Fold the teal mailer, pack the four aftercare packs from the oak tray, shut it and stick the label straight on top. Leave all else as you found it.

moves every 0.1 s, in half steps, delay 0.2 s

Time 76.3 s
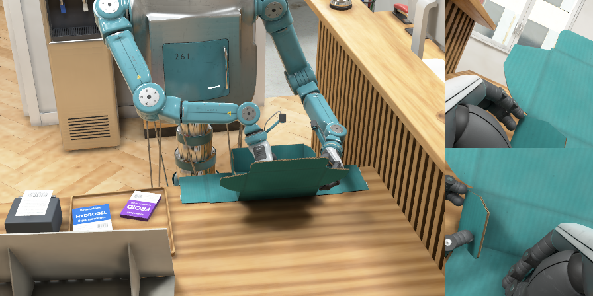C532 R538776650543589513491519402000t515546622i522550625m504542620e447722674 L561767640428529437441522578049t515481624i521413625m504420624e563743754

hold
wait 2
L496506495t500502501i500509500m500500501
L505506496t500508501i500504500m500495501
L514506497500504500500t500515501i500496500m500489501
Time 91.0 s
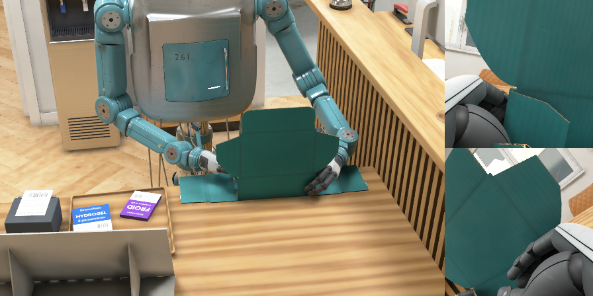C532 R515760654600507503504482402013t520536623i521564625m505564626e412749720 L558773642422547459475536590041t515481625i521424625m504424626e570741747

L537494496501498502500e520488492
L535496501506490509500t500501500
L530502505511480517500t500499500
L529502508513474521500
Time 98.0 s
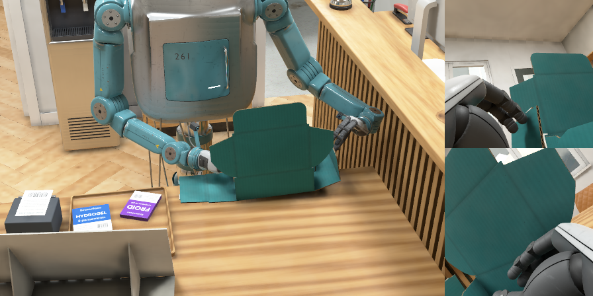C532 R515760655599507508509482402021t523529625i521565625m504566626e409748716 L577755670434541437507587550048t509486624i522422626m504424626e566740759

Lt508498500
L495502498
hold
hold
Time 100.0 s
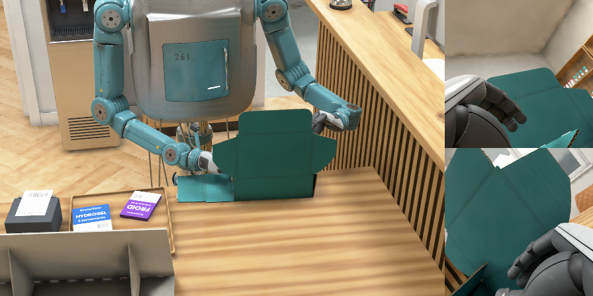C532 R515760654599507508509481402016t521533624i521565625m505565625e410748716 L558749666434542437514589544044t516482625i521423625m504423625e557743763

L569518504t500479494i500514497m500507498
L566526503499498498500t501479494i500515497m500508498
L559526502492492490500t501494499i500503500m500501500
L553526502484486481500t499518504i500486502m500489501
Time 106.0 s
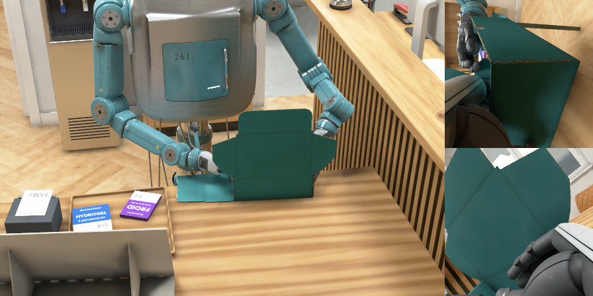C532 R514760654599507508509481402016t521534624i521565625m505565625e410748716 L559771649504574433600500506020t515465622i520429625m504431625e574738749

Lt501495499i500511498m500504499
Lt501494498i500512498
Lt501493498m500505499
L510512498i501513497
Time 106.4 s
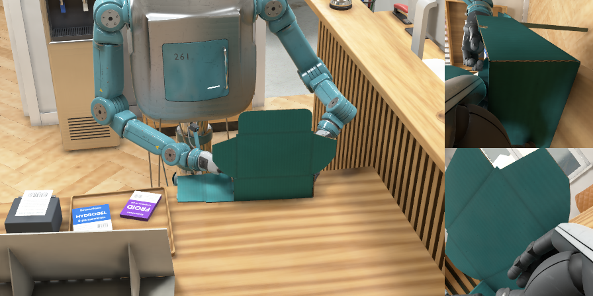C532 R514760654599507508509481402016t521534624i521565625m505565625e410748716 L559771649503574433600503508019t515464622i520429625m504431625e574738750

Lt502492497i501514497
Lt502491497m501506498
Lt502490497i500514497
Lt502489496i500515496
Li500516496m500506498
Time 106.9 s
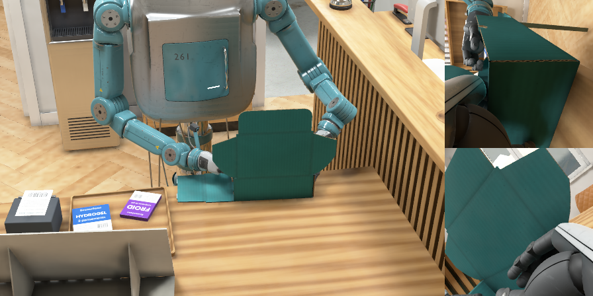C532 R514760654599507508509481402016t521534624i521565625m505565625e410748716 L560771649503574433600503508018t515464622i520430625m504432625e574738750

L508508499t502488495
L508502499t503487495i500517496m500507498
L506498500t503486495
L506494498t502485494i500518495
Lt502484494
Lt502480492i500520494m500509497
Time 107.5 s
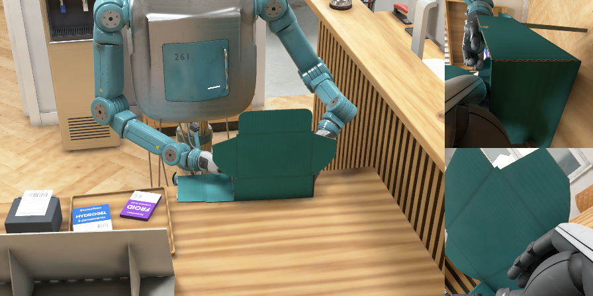C532 R515760654599507508509481402016t521534624i521565625m505565625e410748716 L560771649504575434600503508017t516464622i520431625m504433624e574738750

Lt502479492i500521494
Lt502478491m500509497
L506498498
Lt502477490i500520493
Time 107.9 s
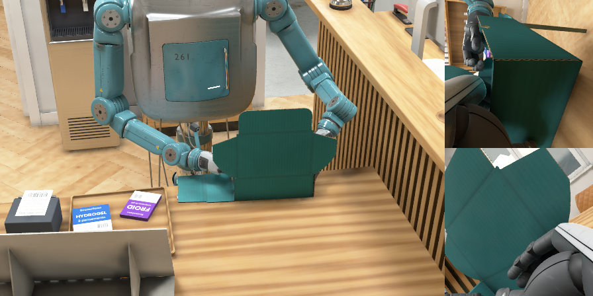C532 R515760654599507508509481402016t521534624i521565625m505565625e410748716 L560770649504575434600502508016t517464623i521432625m504434624e574738750

Lt502476489i499520493m500509497
Lt501480492i499517495m500508498
Lt500487495i499510497m500504499
Li500508498
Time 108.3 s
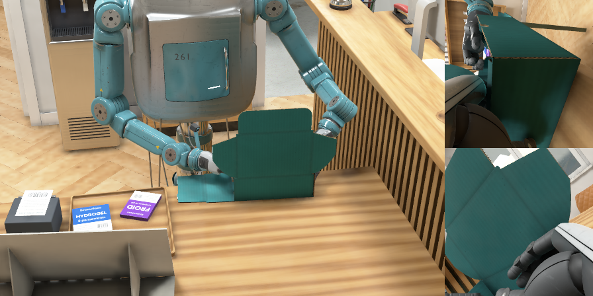C532 R515760654599507508509481402016t521533624i521565625m505565625e410748716 L561770649504575434600502509004t517459621i520440623m504439623e575738750

Lt501486495i500509497m501505499
hold
L499508498i500510497
L499516498
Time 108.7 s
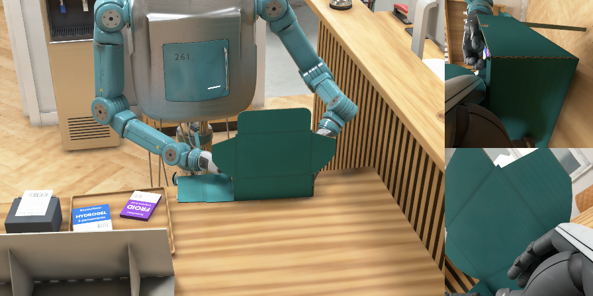C532 R515760654599507508509481402016t521533624i521565625m505565625e410748716 L561770649504575433600502509005t516459622i520440624m504439624e575738750

L500522500t501484494i500510497m500506498
L502528499500500500500t501481492i500512496m500507498
L502534499t503479490i499514495m500508497
L502538499t505477488i499517493m500509496
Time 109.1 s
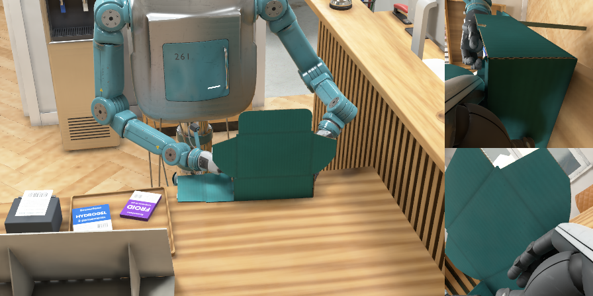C532 R515760654599507508509481402016t521534624i521565625m505565625e410748716 L561771649504574432600502509004t515459622i521440624m505439624e574738750

L501536497t506477489
L501534497
hold
hold
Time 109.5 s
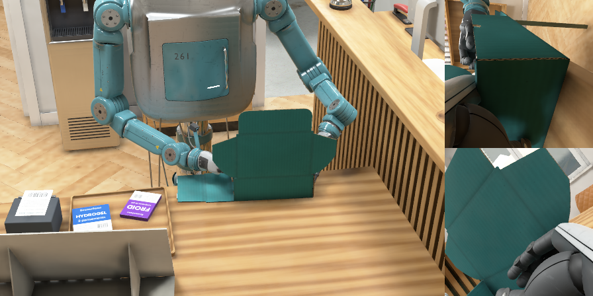C532 R514760654599507508509481402016t521534624i521565625m505565625e410748716 L561773649504573432600503509003t512458621i520441624m504439624e573738750

hold
R497518497 L498532494 B499502500
R491518495 L494532491 B498504500
R488518492 L491532489 B497506500
R485518489 L486532486 B496508500
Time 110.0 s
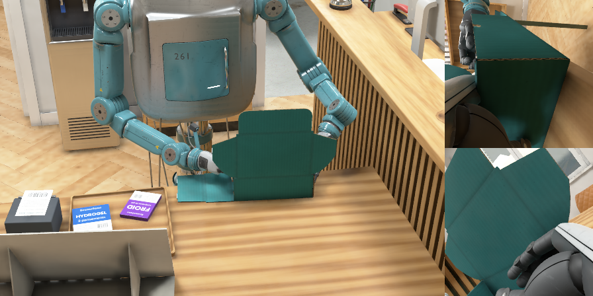C532 R514760654599507508509481402016t521534624i521565625m505565625e410748716 L561773649504573432600503509003t511458621i520441624m504439624e574738750

R482518488 L483532485 B496509500
R481518486 L482532483 B495511500
R478518483 L479532480 B494512500
R475518482 L476532479 B494513500
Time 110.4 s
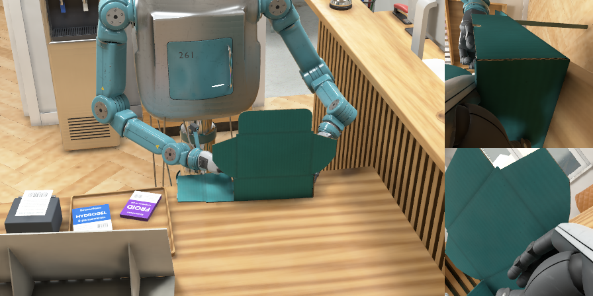C532 R514760654599507508509481402016t521534624i521565625m505565625e411748717 L561773649504573432600503509003t511458621i520441624m504439624e576739751

R473518481 L476532479 B494513500
R473518481 L476532479e476512479 B493514500
R473518481 L476532477 B493514500
R475518482 L476532479 B494513500
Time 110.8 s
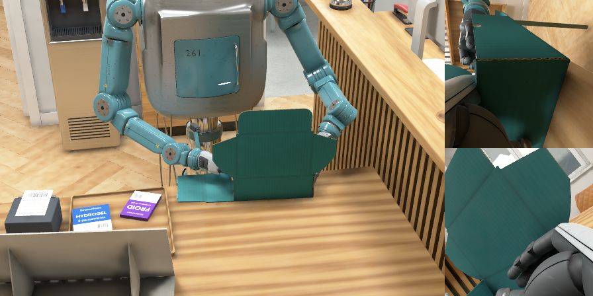C532 R514760654599507508509481402016t521534624i521565625m505565625e412746718 L561773649504573432600503509003t511458621i520441624m504439624e579741751

R475518482 L479532480 B494512500
R476518484 L480532482 B494512500
R479518485 L482532483 B495511500
R484518487 L486532486 B496509500
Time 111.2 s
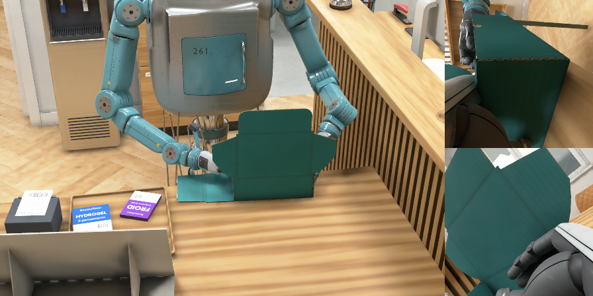C532 R515760655599507508509481402016t521534624i521565625m505565626e414745719 L561773649504573432600503509003t511458621i520441624m504439624e581742751

R485518491 L488532487 B497507500
R488518492 L492532490 B497505500
R493518494 L497532493 B498503500
hold
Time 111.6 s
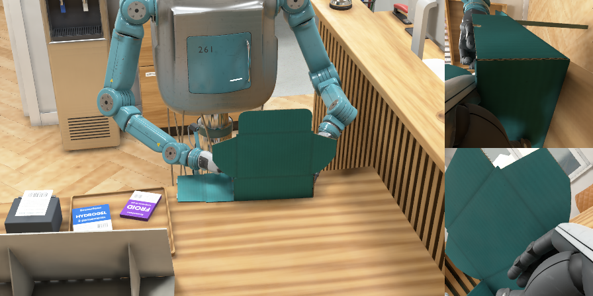C532 R515760654599507508509481402016t521533624i521565625m505565626e415744720 L561773649504573432600503509003t511458621i520441624m504439624e583743751

L501532497
hold
hold
R496498495500500500500 L500510496500500500500
R491492495 L500514496
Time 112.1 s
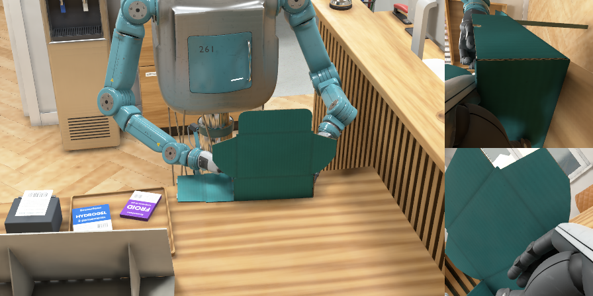C532 R515760654599507508509481402016t521533624i521565625m505565625e415744720 L561773649504573432600503509003t511458621i520441624m504439624e583743751

R488484496t496495500i500501500m500501500 L500524496
R482478499t499496500i500503500m500502500 L500530500
R459480495t500496500m500503500 L502534499
R433490490502502499500 L502538499
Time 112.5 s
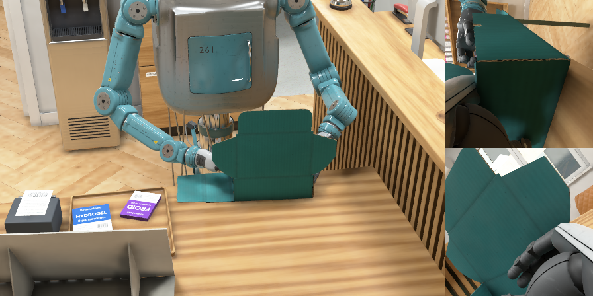C532 R512757654599507508509481402022t515528624i521566625m504566625e411743720 L560773648504572431599504509003t512459621i520441624m504439624e583743751

R413500488502512504500t500493500i500507500m500507500 L502540499
R404508487502522506500t500490500i500510500m500510500
R403518496502528506500 L502536499
R409526509503528507500 L502532499
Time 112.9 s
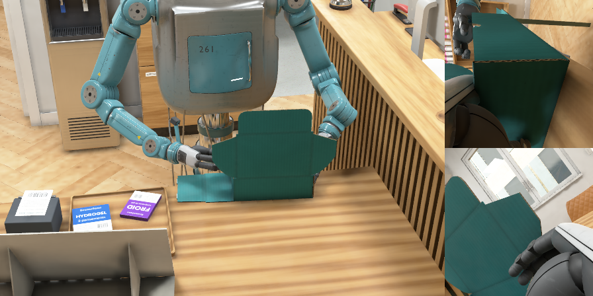C532 R494756652600510500502482402036t515521624i521573625m504573625e399739726 L560773648504572431599504510003t511458621i520441624m504439624e583743751

R428538540501528508500 L502528499
R448548569501530508500 L502526499
R460552583503530507500
R463554584502530506500e563488634 L502526499
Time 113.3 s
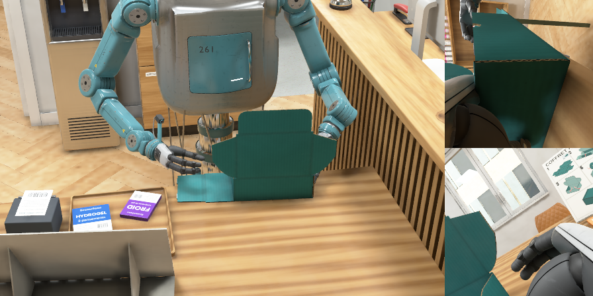C532 R478763660597516479482483403046t515516624i521577625m504578625e399739749 L560773648504572431599504510003t511458621i520441624m504439624e583743751

R468564576500530506500e577488615
R475576562501528508500e586492584
R488590533503528507500e593506542
R499594509503528507500
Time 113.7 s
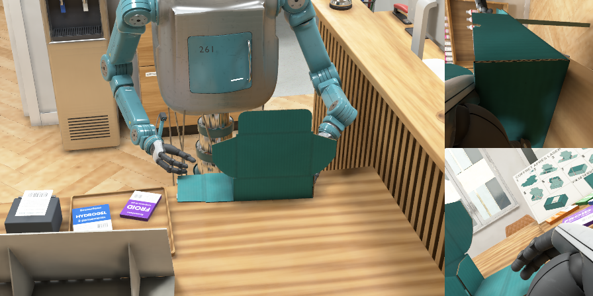C532 R470776675589521459462482409046t515516624i521577625m504578625e414736772 L561773648504572431599504509003t511459621i520441624m504439624e583743751

R505564496m499500500
R505524496503506501500
hold
hold
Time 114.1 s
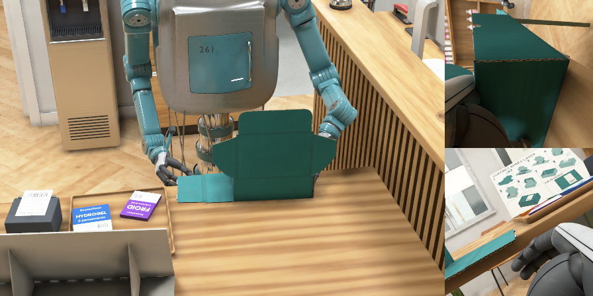C532 R469790676582524448451482415046t515516624i521577625m504577625e426739773 L561773648504572431599504510003t511459621i520441624m504439624e583743751

hold
hold
hold
R503502497
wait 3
R507500484
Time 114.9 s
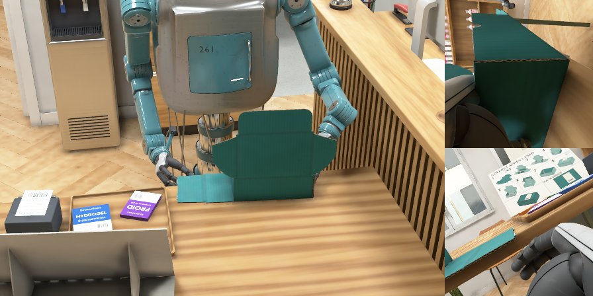C532 R470790676582524448451482414046t515516624i521577625m504577625e427739773 L561773648504572431599504510003t511459621i520441624m504439624e583743751

R512500471
R514500464
R511496468499500503500
R504474479498498505500
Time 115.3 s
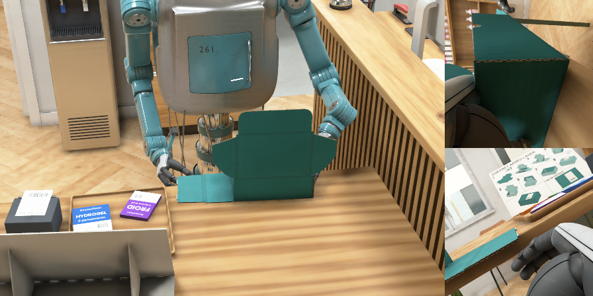C532 R471789672582524448451482414046t515516624i521577625m504577625e427741770 L561773648504572431599504510003t511459621i520441624m504439624e583743751

R496452491495496509500
R495442498493492509500
R501440497491490510500
R507440497490490508500
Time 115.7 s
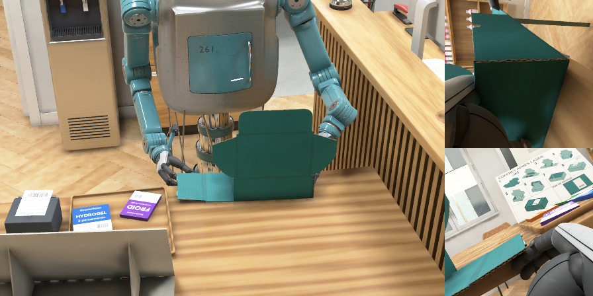C532 R471781669582526450455477414046t515516624i521577625m504577625e423739771 L561773648504572431599504510003t511459621i520441624m504439624e583743751

R512440497491490506500
R516442498491488506500
R521444498490486506500
R528448499489486505500
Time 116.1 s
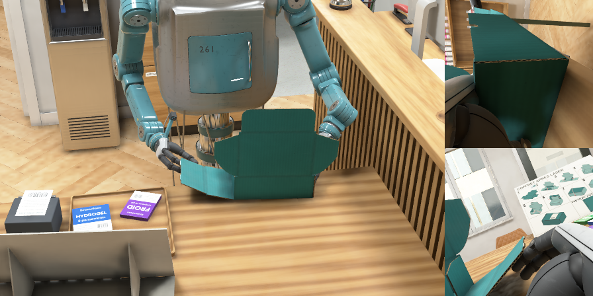C532 R474768669585528455464469412046t515516624i521577625m504577625e416737772 L561773648504572431599504509003t512459622i520441624m504440624e583743751

R534450499489486505500
R542456498488484507500 L498526501
R547462498489482509500i501499501
R551470499490482506500
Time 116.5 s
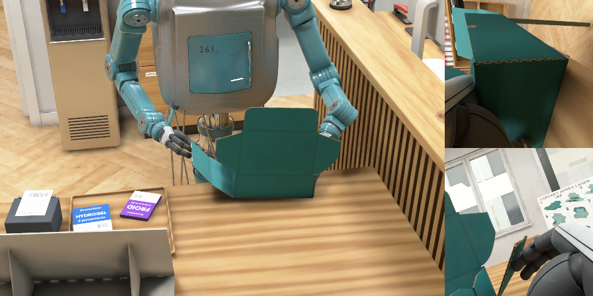C532 R481757670588529462475460412046t515516624i521578625m504577625e411737769 L561773648504572431599504509003t512459622i520441624m504440624e583743751

R556476499489482505500
R558486500491484504500
R560492499491484504500i500499499
R560500499490482506500
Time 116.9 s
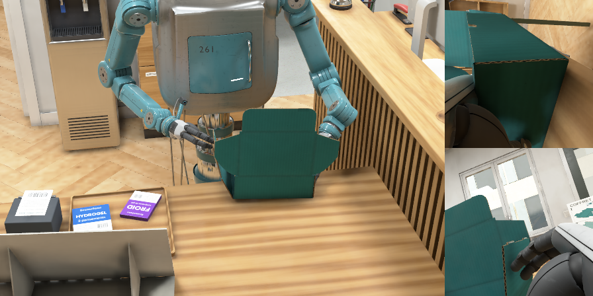C532 R492752671591530471488452413046t515516624i521577626m504577625e409740761 L561773648504572431599504510003t511459622i520441624m504440624e583743751

R559508497490480506500
R559516496489478509500
R554520495489478509500
R533516497494486507500
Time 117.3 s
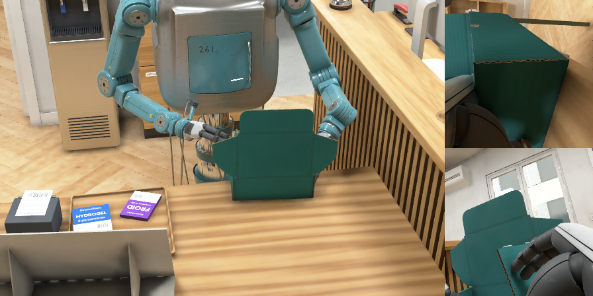C532 R505753671593532481502445417046t515516624i521577625m504577625e410743749 L561773648504572431599504510003t511459622i520441624m504440624e583743751

R508506499499496503500i500501500
R474492500507510495500
R442482500515522490500
R424486499518528491500
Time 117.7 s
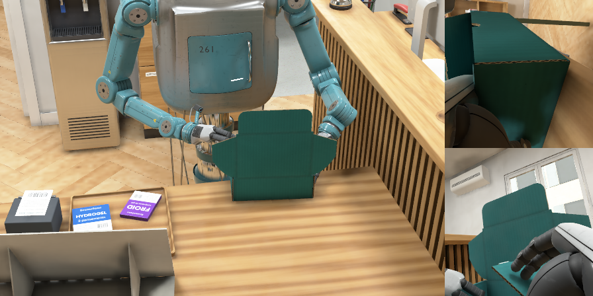C532 R507753671593533483505443418046t515516624i521577625m504578625e409744746 L561773648504572431599504510003t511459622i520441624m504440624e583743751

R420496496516526491500
R420512494515524494500
R424522494511522495500t500497500i500503500m500503500
R439520494495514504500t500493500i500507500m500507500e505486539
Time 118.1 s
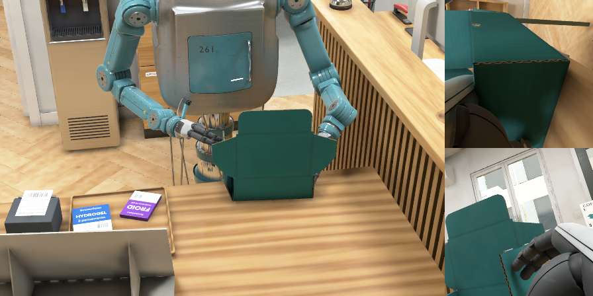C532 R490752670591530470486454412046t515516624i521577625m504577625e407739761 L561773648504572431599504510003t511459622i520441624m504440624e583743751

R454512493478504515500e500492517
R462508492470498523500t500496500
R465506493469496524500
R466508490469496524500
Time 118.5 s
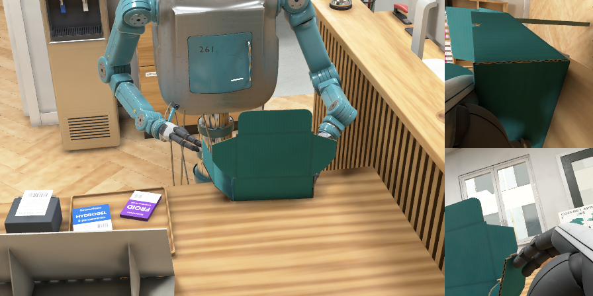C532 R479755669586534462487443419059t515510624i521584625m504584625e407737766 L561773648504572431599504510003t511459622i520441624m504440624e583743751

R469508487469498524500
R476510477469498524500
R486512471469496524500
R495512465470496523500
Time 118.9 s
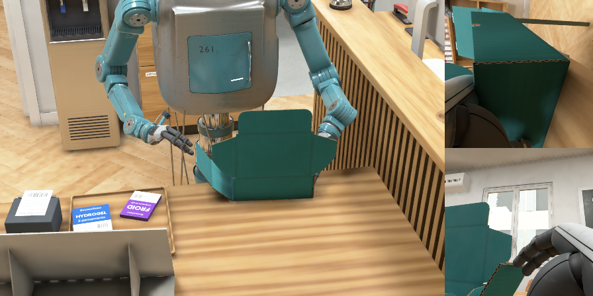C532 R472757667581539455500424435059t515510624i521584625m504584625e405737764 L561773648504572431599504510003t511459622i520441624m504440624e583743751

R502512462470496523500
R506512461469498524500
R507512463469498524500
R507512463470496523500
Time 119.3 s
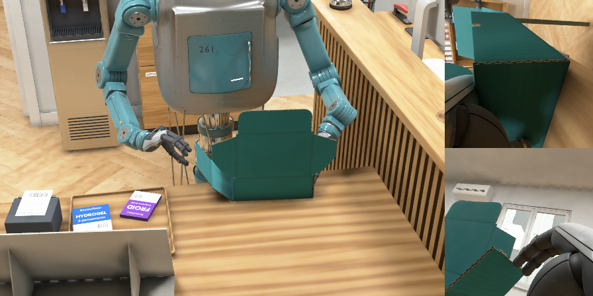C532 R471759659575541448516412455059t515510624i521584625m504584625e407741756 L561773648504572431599504510003t511459622i520441624m504440624e583743751

R506512461472496522500
R507516448480498515500
R507520439490500508500
R506514457497500503500
